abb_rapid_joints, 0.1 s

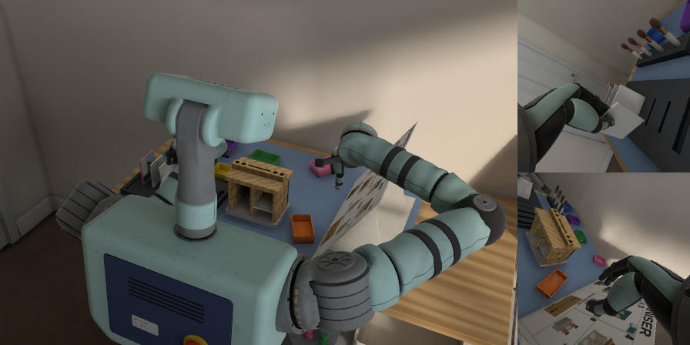R joints 86 59 -66 110 84 -75 72, 541 -92 1041, 8 4 -100, 90 42 9, 40, tips 13 13 105, 18 66 106, 3 66 105. L joints 42 18 -2 87 14 -137 103, 555 389 918, -8 35 -93, -40 -87 -29, 0, tips 12 -33 104, 18 -45 105, 3 -46 105. Torso joints 245. Base. Camera -504 -352 1799, 75 33 -58, 42 -91 2
T_ROB_R: MoveAbsJ [86.1,59.1,-66.0,110.2,83.7,-74.6,72.2], vmax, fine, tool0;
T_ROB_R: g_MoveTo 40.5;
T_ROB_R: Set_thumb [12.8,12.8,104.5];
T_ROB_R: Set_index [18.0,65.5,105.5];
T_ROB_R: Set_middle [3.1,66.2,105.0];
T_ROB_L: MoveAbsJ [42.1,18.0,-1.9,86.5,14.0,-137.0,103.0], vmax, fine, tool0;
T_ROB_L: g_MoveTo 0.0;
T_ROB_L: Set_thumb [12.3,-33.0,104.3];
T_ROB_L: Set_index [17.7,-44.7,105.4];
T_ROB_L: Set_middle [2.9,-45.8,105.2];
Set_torso [245.4];
Set_base [0.0,0.0,0.0];

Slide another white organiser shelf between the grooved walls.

T_ROB_R: g_MoveTo 40.9;
T_ROB_R: Set_thumb [12.9,12.9,104.5];
T_ROB_R: Set_index [18.0,65.6,105.5];
T_ROB_R: Set_middle [3.6,66.5,104.9];
T_ROB_L: MoveAbsJ [38.8,19.3,-9.6,92.0,12.9,-139.4,95.4], vmax, fine, tool0;
T_ROB_L: g_MoveTo 0.5;
T_ROB_L: Set_thumb [13.6,-44.4,100.2];
T_ROB_L: Set_index [17.0,-37.4,102.7];
T_ROB_L: Set_middle [3.2,-43.2,103.8];
Set_base [-0.2,-0.2,0.0];
